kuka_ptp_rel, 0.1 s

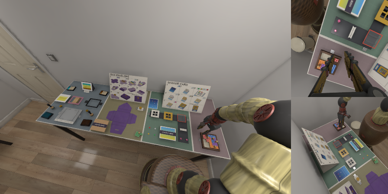R joints 28 -5 45 107 -1 33 38, 404 -202 140, 1 -1 -100, 91 42 0, 36. Torso joints 300. Base. Camera 49 203 926, 61 11 -78, 18 -98 0

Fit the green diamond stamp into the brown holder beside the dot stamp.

PTP_REL {A1 -3.60, A2 -0.85, A3 0.11, A4 1.06, A5 -0.07, A6 -0.33, A7 3.66}
